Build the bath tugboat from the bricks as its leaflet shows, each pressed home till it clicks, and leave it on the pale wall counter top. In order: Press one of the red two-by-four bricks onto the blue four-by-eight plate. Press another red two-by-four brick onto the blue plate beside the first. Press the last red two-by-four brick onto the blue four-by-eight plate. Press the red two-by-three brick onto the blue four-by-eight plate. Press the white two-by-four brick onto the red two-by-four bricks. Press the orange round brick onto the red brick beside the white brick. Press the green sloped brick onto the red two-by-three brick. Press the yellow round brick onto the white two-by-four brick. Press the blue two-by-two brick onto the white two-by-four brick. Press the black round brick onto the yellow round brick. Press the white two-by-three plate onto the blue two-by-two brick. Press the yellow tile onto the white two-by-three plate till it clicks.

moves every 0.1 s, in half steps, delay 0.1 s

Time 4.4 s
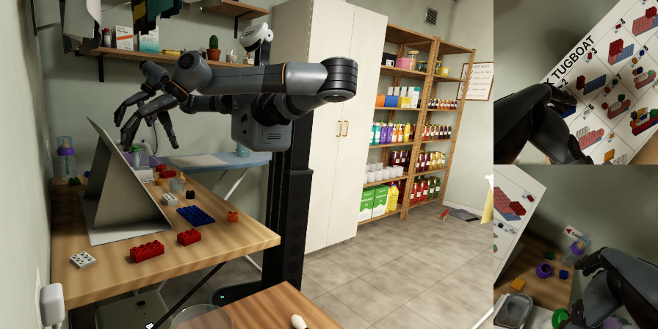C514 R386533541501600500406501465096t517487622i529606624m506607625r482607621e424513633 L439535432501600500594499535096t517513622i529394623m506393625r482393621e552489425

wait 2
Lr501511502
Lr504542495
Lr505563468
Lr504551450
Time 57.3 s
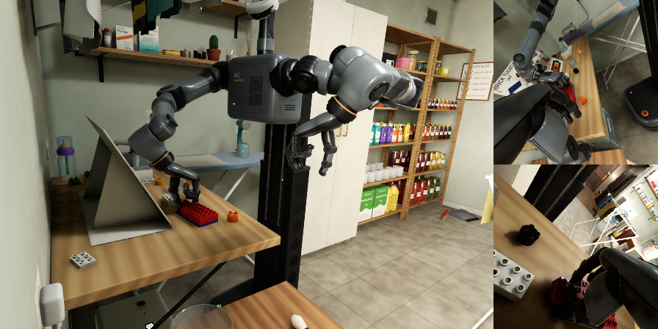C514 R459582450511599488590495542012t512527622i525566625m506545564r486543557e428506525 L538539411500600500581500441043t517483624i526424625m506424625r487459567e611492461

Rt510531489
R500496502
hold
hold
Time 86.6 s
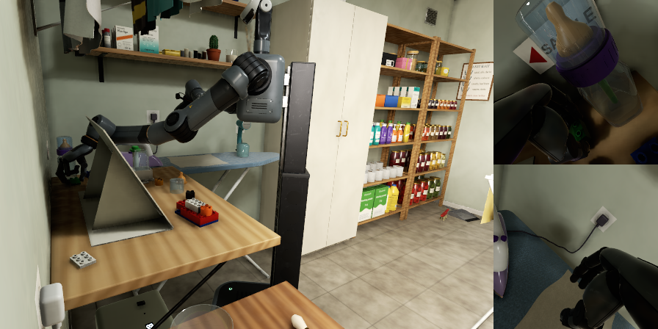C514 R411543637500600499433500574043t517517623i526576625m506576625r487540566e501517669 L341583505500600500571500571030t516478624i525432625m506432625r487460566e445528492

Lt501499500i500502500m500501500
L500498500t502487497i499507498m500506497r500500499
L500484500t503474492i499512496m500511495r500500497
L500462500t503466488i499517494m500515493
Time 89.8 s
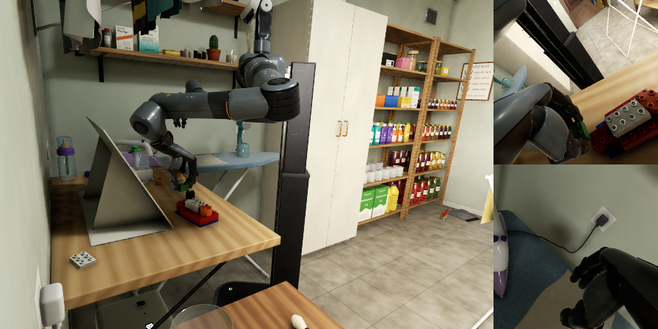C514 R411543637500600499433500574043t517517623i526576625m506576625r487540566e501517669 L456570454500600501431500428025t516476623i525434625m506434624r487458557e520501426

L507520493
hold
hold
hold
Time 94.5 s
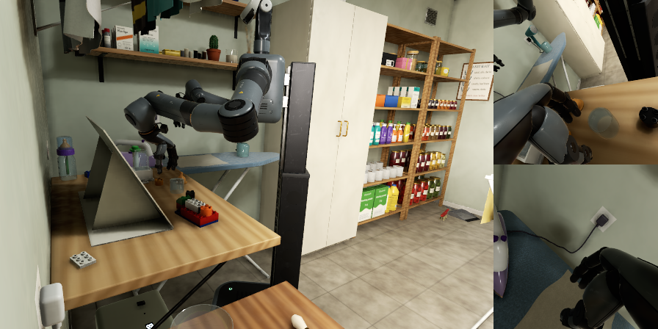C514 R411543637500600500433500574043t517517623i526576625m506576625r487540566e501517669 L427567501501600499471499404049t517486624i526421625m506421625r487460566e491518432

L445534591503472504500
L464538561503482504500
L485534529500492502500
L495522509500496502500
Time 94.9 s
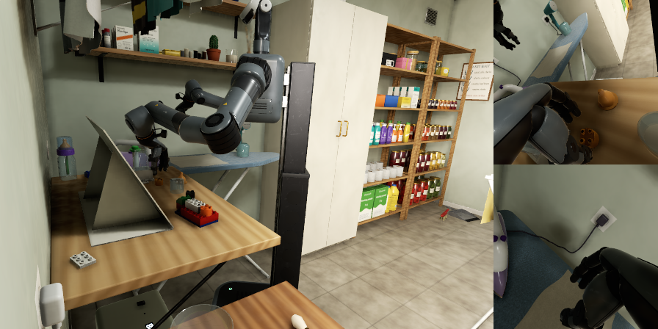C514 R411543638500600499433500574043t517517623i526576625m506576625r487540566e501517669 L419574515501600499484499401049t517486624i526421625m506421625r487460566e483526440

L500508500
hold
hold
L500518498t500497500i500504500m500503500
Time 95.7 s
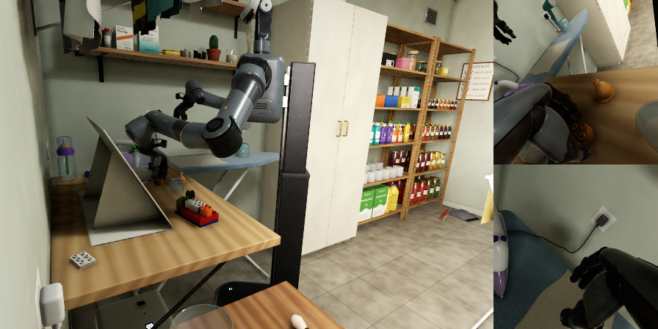C514 R411543637500600500433500574043t517517623i526576625m506576625r487540566e501517669 L418581514500600501484501401036t517480624i526427625m506427625r487460566e484528441

Lt500496500i499507500m500506500
Lt500496500i499507500m500506500
Lt500495500i499507500m500506500
Lt500500499i500502499m500506499
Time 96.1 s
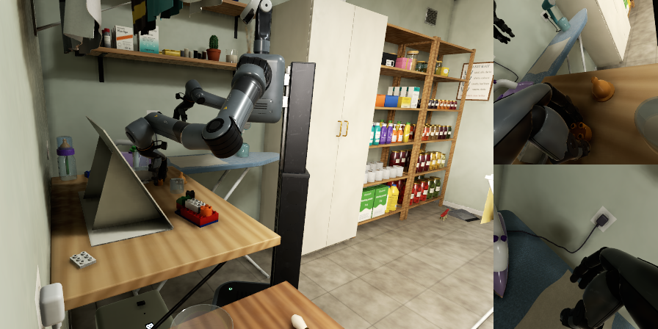C514 R411543637500600499433500574043t517517623i526576625m506576625r487540566e501517669 L418582514500600500484501401027t517478624i525435626m506434625r487460566e484528441

L500496500t500492498i500506498m500503498
L500484500t502478494i499511496m500508496r500500498
L500468498t503467490i499516495m500512495r500500497
L501452496t503474493i499513496m500510496
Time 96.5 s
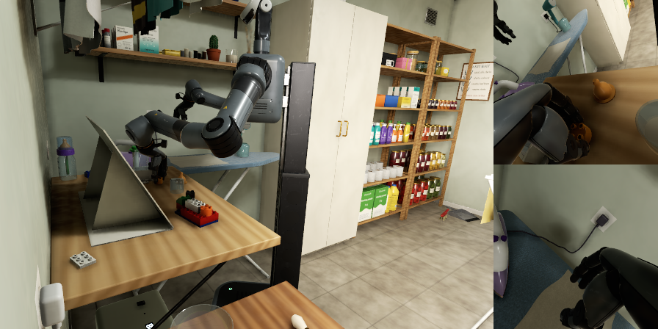C514 R411543637500600499433500574043t517517623i526576625m506576625r487540566e501517669 L418578514500600500484500401024t516476623i525436625m506436624r487460565e484527440

L508444490i499514496r500500497
L526446465500502500500r500500497
L544454436t504474492i499515495m500511495r500500497
L556464415500502500500t504471490i499516494m500513494r500500497
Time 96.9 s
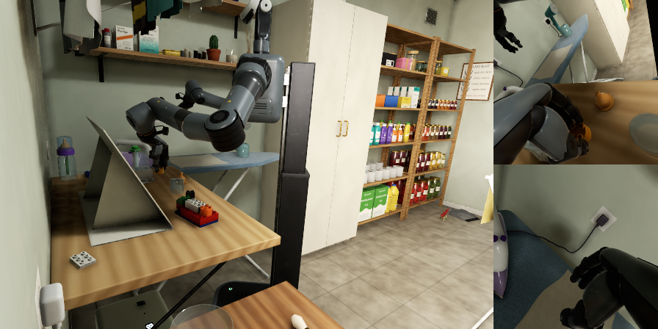C514 R411543638500600499433501574043t517517623i526576625m506576625r487540566e501517669 L424567506500600500484500401023t516476624i525436625m506436624r487460561e490520434

L563474406500504500500t505468488i499518493m500514493e587450461
L566482403500506498500t505466487i498519493m500515493r500499497e593454472
L568486403e594454482
L568492401498504498500e596464493
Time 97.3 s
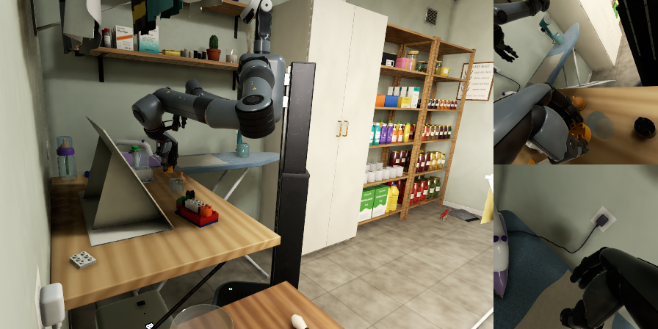C514 R411543637500600499433500574043t517517623i526576625m506576625r487540566e501517669 L438562486499600501481501402023t516475623i525436625m506436624r487459558e511510427

L568496401498504498500r500499499
L566500401500504498500
L568502399500504498500
L567506397498504498500
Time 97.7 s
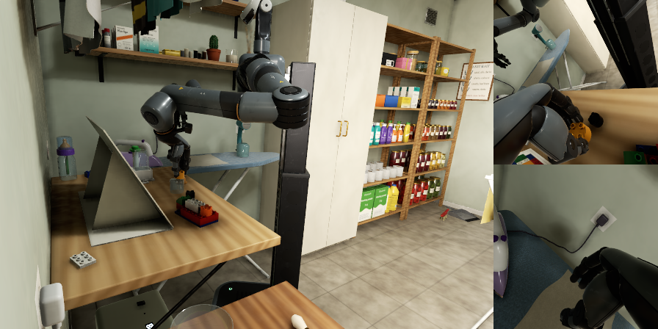C514 R411543637500600499433500574043t517517623i526576625m506576625r487540566e501517669 L453561464499600501478501402023t516475623i525436625m506436624r487458557e531505430

L566508399497504496500
L563512406497504496500
L557518417498504498500
L541522442
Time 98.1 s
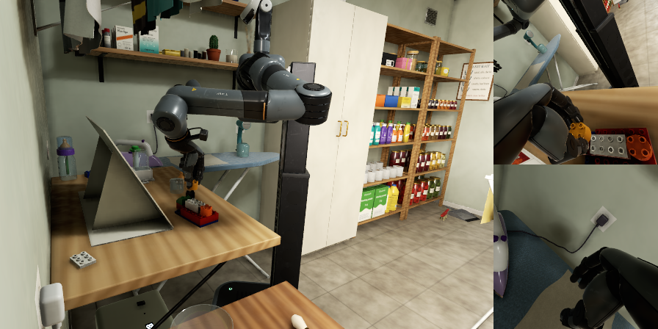C514 R411543637500600499433500574043t517517623i526576625m506576625r487540566e501517669 L466563444499600500475500403023t516475623i525436625m506436624r487458557e542503434

L523524468
L510516486
hold
hold
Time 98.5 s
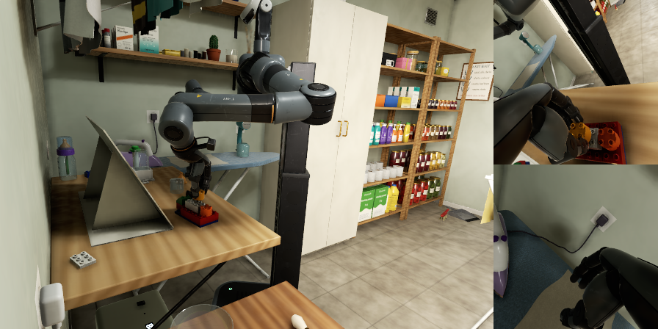C514 R411543637500600499433500574043t517517623i526576625m506576625r487540566e501517669 L469566440500600500475500403023t516475623i525436625m506436624r487458557e543503435

hold
L504508497
L505514495500496500500
L504514497
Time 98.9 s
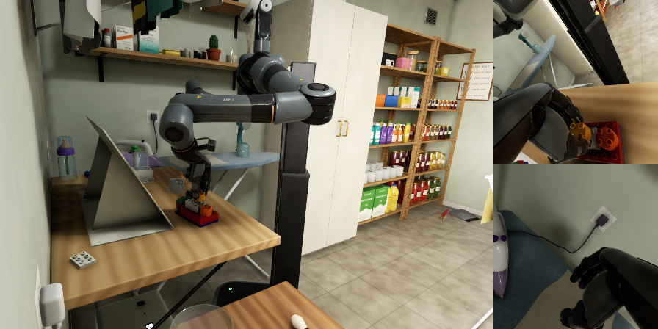C514 R411543637500600499433500574043t517517623i526576625m506576625r487540566e501517669 L470568439500600500476500403023t516475623i525436625m506436624r487458557e544503436

L500510500e495496497
L500506500
L500504500
hold
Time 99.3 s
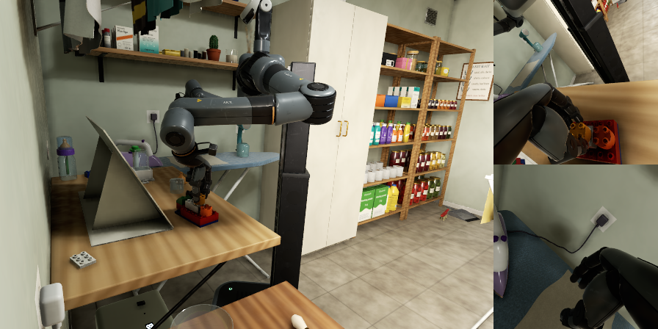C514 R411543637500600500433500574043t517517623i526576625m506576625r487540566e501517669 L470570439500600500477500403023t516475623i525436625m506436624r487458557e544503435

hold
L500502502
hold
L500500502
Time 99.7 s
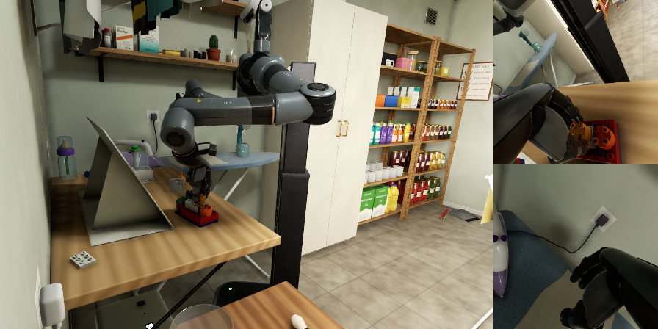C514 R411543637500600499433500574043t517517623i526576625m506576625r487540566e501517669 L470570439500600500477500403023t516475623i525436625m506436624r487458557e544503435

L500500502
L500506500
L500512500
L500516500
L500518500
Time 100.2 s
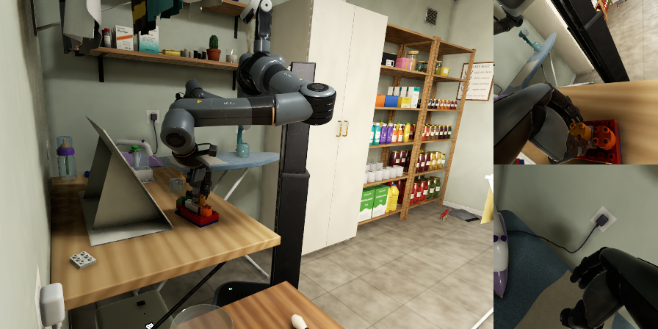C514 R411543638500600499433500574043t517517623i526576625m506576625r487540566e501517669 L470571440500600499477499403023t516475623i525436625m506436624r487458557e543503435

L500514498t506467487m500514494r500499500
hold
L500506498
L500500498
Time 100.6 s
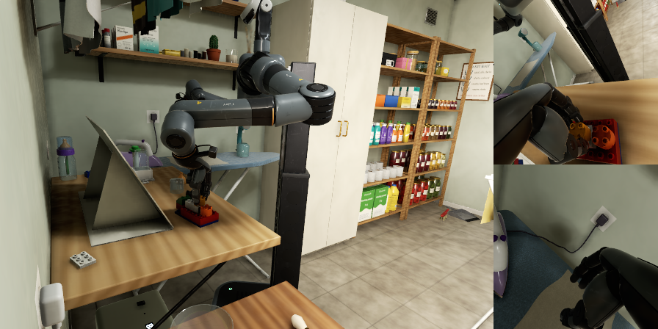C514 R411543638500600499433500574043t517517623i526576625m506576625r487540566e501517669 L470571440500600500476500403023t517476623i525436625m506436624r486457557e543504435

L500494498
L500490500
L500492502
hold
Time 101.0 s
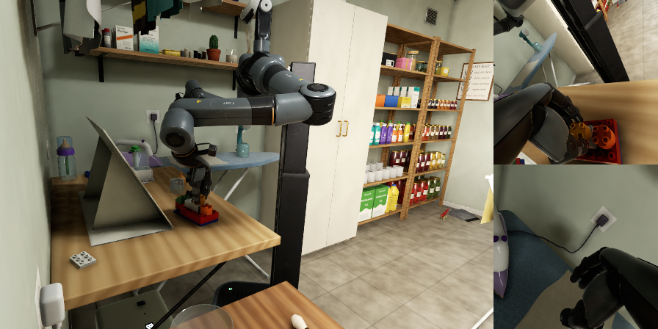C514 R411543637500600500433500574043t517517623i526576625m506576625r487540566e501517669 L470570439500600500477500403023t517475623i525436625m506436624r486457557e544503435

hold
hold
L500504498t503474492i499515495m500510496
L500508500t501491498i500505499m500504499
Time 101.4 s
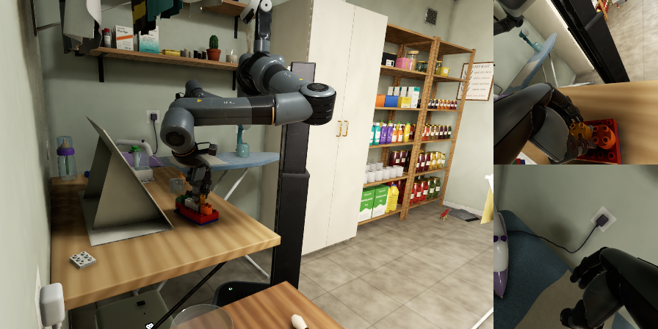C514 R411543637500600500433500574043t517517623i526576625m506576625r487540566e501517669 L470570439500600500477500403023t517475623i525436625m506436624r486457557e543503435

Lt500501500i500499500m500499500
Lt500501500i500499500
Lt500501500i500498500m500498500
L502498500t500501500i500498500m500498500
L502486500t500504500i501493500m500494500r500501501
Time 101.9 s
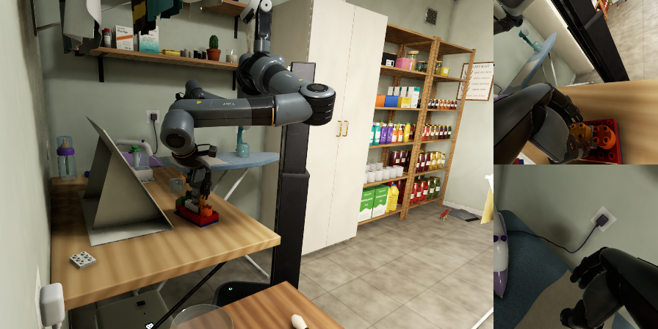C514 R411543637500600499433500574043t517517623i526576625m506576625r487540566e501517669 L470571440500600500477500403028t517478623i525433625m506434624r486457557e543503436

L500472500t500506500i501491500m500491500r500501505
L500452500t500504500i501493499m500493500r500503507
L500440500t500501500r500502507
L500456502t500499500r500501505
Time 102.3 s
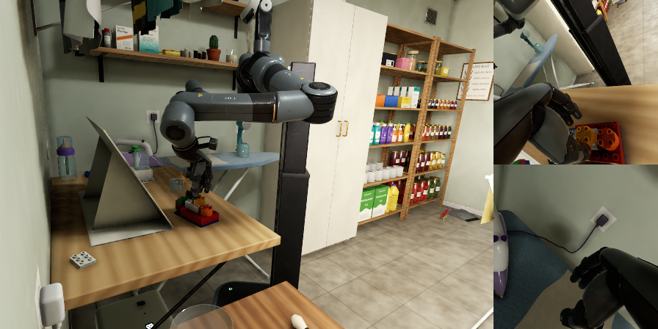C514 R411543637500600500433500574043t517517623i526576625m506576625r487540566e501517669 L470562439500600499477499403041t517483623i526425625m506425625r487460562e545501436

L500480500
hold
Lr500500501
L500500500
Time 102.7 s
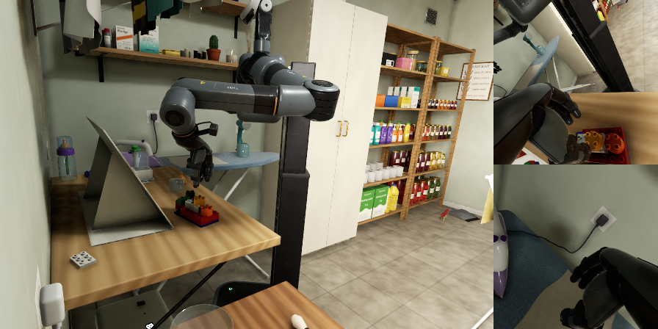C514 R411543637500600499433500574043t517517623i526576625m506576625r487540566e501517669 L470558439500600500477500403041t517482623i526424624m506425624r487460566e545501436

hold
hold
B500500506
B500500516
B500500530
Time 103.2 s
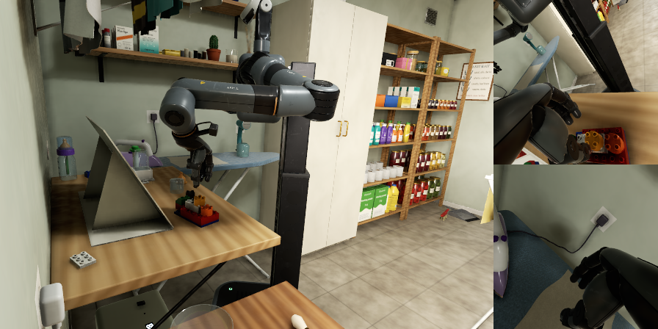C514 R410543636500600499432500574043t517517623i526576625m506576625r487540566e499517668 L471558439500600500478500403041t517482623i526424624m506425624r487460567e547501436

R499500496 B500500542
L504500497 B500500552
B500500560
B500500566
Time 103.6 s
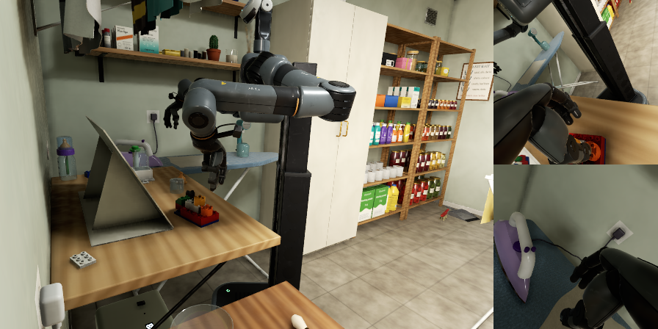C514 R400543620500600499423500564043t517517623i526576625m506576625r487540566e481517663 L487558433500600500491500400041t517482623i526424624m506425624r487460567e564501441

B500500571
R500500498 B500500574
B500500577
B500500577
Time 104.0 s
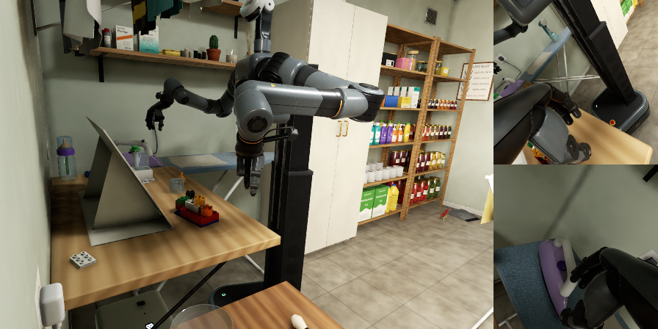C514 R387543591500600499411500546043t517517623i526576625m506576625r487540566e457517650 L513558427500600500513500401041t517482623i526424624m506425624r487460567e587501453

R500498500 B500500574
B500500569
B500500563
B500500556
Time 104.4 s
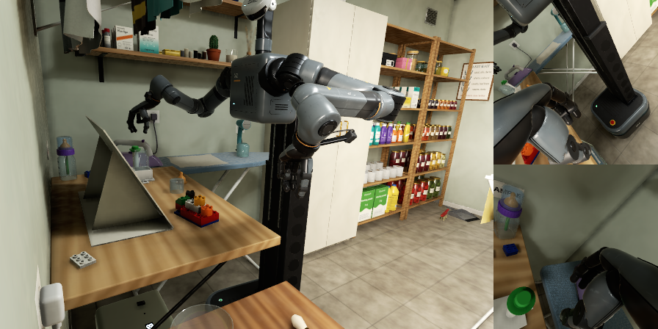C514 R381542559500600500403500525043t517517623i526576625m506576625r487540566e436517633 L540558428500600500534500406041t517482623i526424624m506425624r487460567e606501468

B500500547
R500500502 B500500536
L498500500 B500500524
R499500504 B500500512
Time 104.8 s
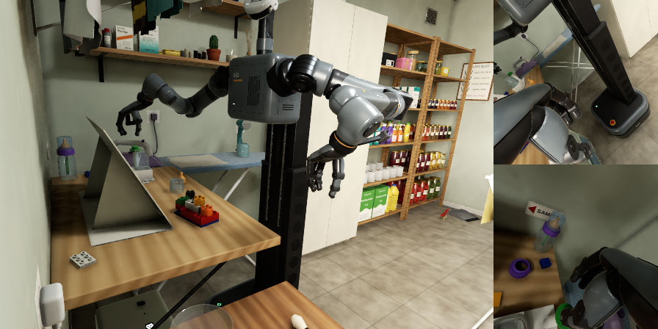C514 R381542540500600500401500512043t517517623i526576625m506576625r487540566e427517622 L556558431500600500547500412041t517482623i526424624m506425624r487460567e615501479

L496500501
hold
hold
R500500500
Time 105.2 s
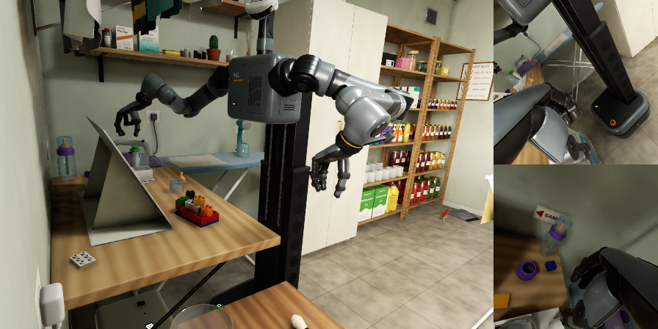C514 R381543539500600500401500510043t517517623i526576625m506576625r487540566e427517622 L557558431500600500548500412041t517482623i526424624m506425624r487460567e615501479

hold
hold
R489508498500504500500t500496500i500504500m500504500
R477518496500510500500
R458534491500520500500t500497500
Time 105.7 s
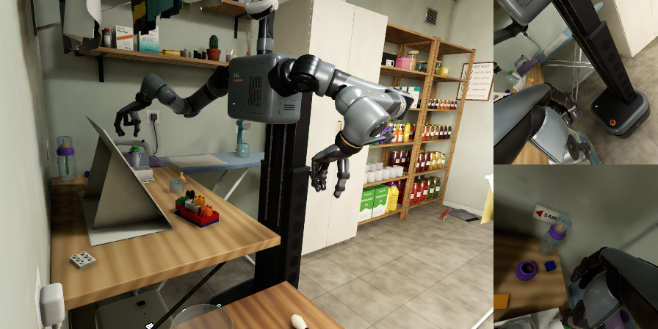C514 R379544539500600500401500513046t517515623i526578625m506578625r487540566e426518621 L557558431500600500548500412041t517482623i526424624m506425624r487460567e615501479

R439552486500530500500
R424562483500536500500
R418568482500538500500
R416570482500540500500
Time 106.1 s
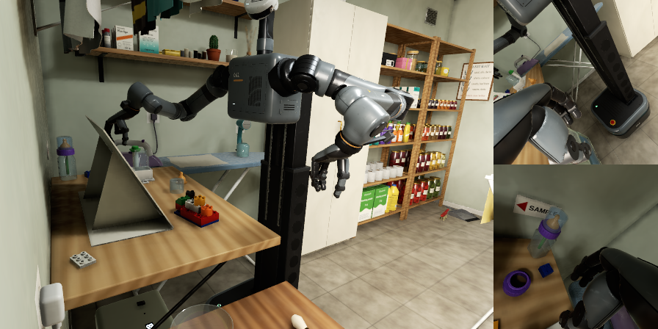C514 R365555536501600500406501535050t517513623i527580625m506580625r487540566e422523608 L557558431500600500548500412041t517482623i526424624m506425624r487460567e615501479

R416570482498540502500
R424564483498536502500
R435556487500532502500e481502428
R454544490500522502500e487498449
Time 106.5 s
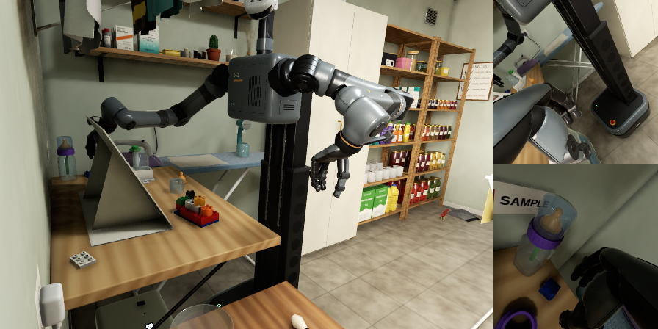C514 R348570532501600500420501561050t517513623i527580625m506580625r487540566e417526590 L557558431500600500548500412041t517482623i526424624m506425624r487460567e615501479

R475528494498512502500
R492514499
hold
R500500502
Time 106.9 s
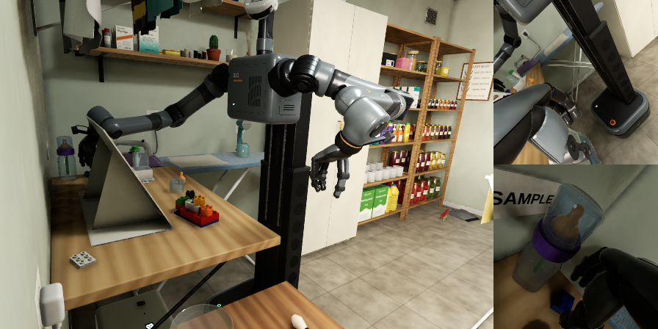C514 R343576531500600500426501567050t517513623i527580625m506580625r487540566e417526586 L557558431500600500548500412041t517482623i526424624m506425624r487460567e615501479

hold
hold
hold
R502524500t500506500i500495500m500495500
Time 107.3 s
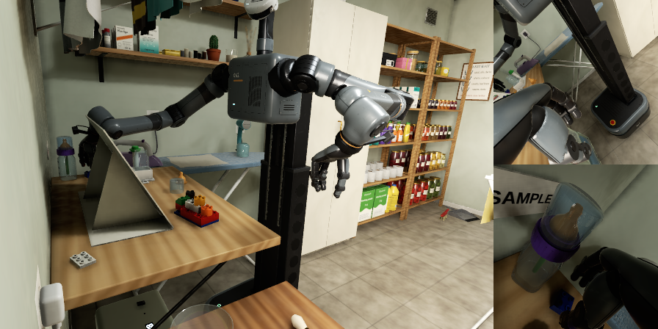C514 R343576531500600500426500567050t517513623i527580625m506580625r487540566e417526587 L557558431500600500548500412041t517482623i526424624m506425624r487460567e615501479

R502544502502500500500
R502540502i499494500m500495500
R500524498t500504500i499494500m500495500
R500512500t500503500i499494500m500495500
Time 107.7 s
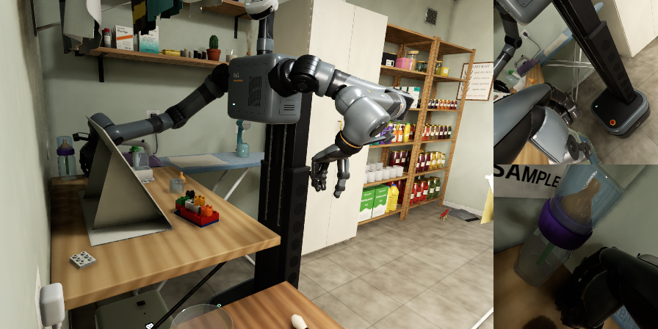C514 R343583531500600501426500567039t517519623i526574625m506575625r487540566e418528585 L557558431500600500548500412041t517482623i526424624m506425624r487460567e615501479

Rt500503500i499494500m500495500
Rt500504500i499494500m500495500
Rt500504500i499493500m500495500
Rt500499500i500498499m500495500
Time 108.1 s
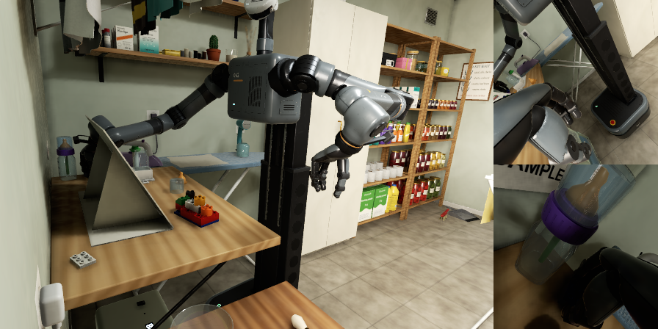C514 R343584531500600501426500567029t517522624i525567625m506568625r487540566e418528585 L557558431500600500548500412041t517482623i526424624m506425624r487460567e615501479

R500496500t501506499i500495499m500497499
R500482500t502520495i499490497m500493497r500500498
R502464500t503532490i499485495m500488494r500500497
R510444500500492500500t504535488i499482494m500486494
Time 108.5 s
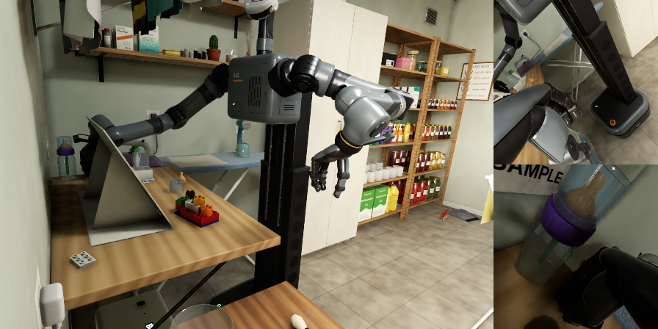C514 R343581531500600500426500567026t517523623i525565625m506566624r487540565e418527586 L557558431500600500548500412041t517482623i526424624m506425624r487460567e615501479

R524432500500478500500i498481494m500485494r500500497e496484545
R553430501500454500500r500500497e506482580
R583432498500432500500e518478600
R601434484500426500500r500500497e520476592
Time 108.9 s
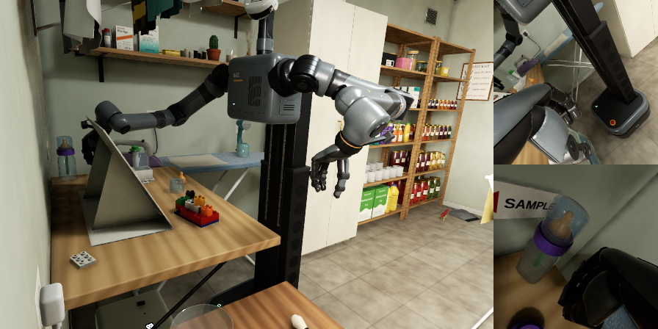C514 R351567530500600500411500546025t516524623i525565625m506566624r487540561e419524602 L557558431500600500548500412041t517482623i526424624m506425624r487460567e615501479

R606438467502430500500e514476567
R603446452502438498500e507482537
R601454442500446498500r500501498e500488512
R600468432500454498500e494500489
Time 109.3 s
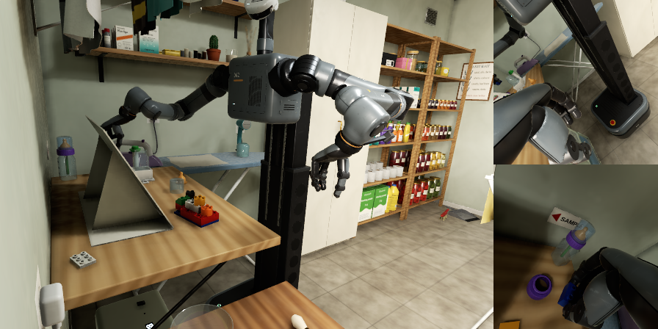C514 R374553523499600500400499497025t516524623i525565625m506566624r487540559e421520611 L557558431500600500548500412041t517482623i526424624m506425624r487460567e615501479

R601480426500460498500e490512467
R600492422500466498500r500501499e489520451
R596500420500470498500e489522439
R595508416500474498500
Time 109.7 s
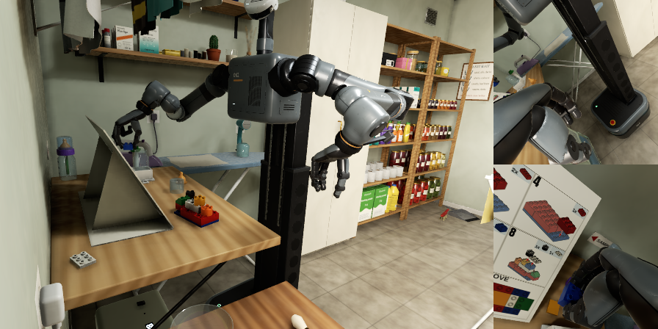C514 R396550507499600500405499469025t516524623i525565625m506566624r487542557e418523601 L557558431500600500548500412041t517482623i526424624m506425624r487460567e615501479

R593512415500476498500
R593516415500478498500
R591518417500480500500
R591522415500480500500e510516415
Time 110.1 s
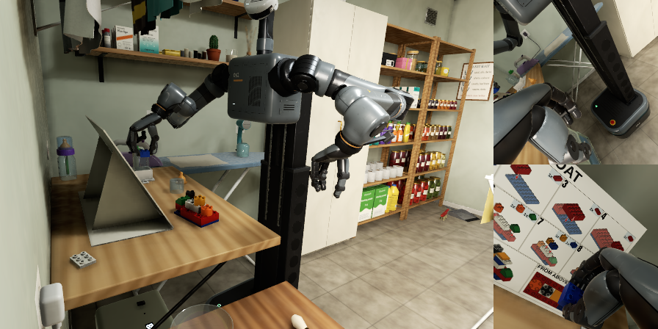C514 R417553488500600500412500452025t516524623i525565625m506566624r487542557e419530582 L557558431500600500548500412041t517482623i526424624m506425624r487460567e615501479

R589524415500480498500e512510415
R589524415498480498500e520510415
R589524415498482498500e528510416
R589526415498482498500e532506415
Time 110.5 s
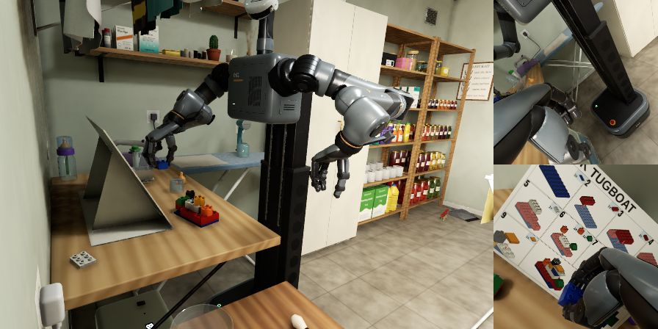C514 R437558469500600500420500439025t516524623i525565625m506566624r487542557e424532563 L557558431500600500548500412041t517482623i526424624m506425624r487460567e615501479

R589528415500482500500e537502419
R584532420500482500500e540498424
R575532428498484498500e540496436
R552530450498488498500
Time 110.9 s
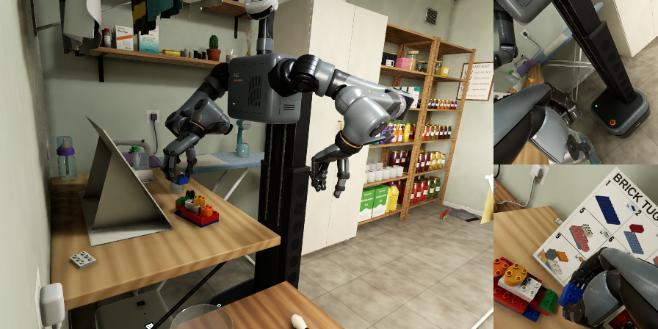C514 R457564451499600501429500429025t516524623i525565625m506566624r487542557e432531546 L557558431500600500548500412041t517482623i526424624m506425624r487460567e615501479

R530524472
R510514490498498498500
R500504498
hold
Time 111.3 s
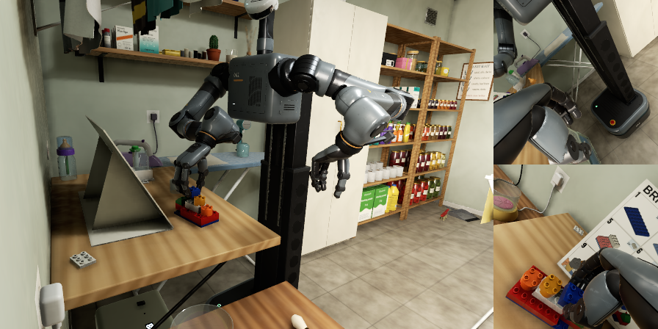C514 R463569445500600500432500426025t516524623i525565625m506566624r487542557e435531543 L557558431500600500548500412041t517482623i526424624m506425624r487460567e615501479

hold
R501504496498502498500
R503506493
R503508495498502498500
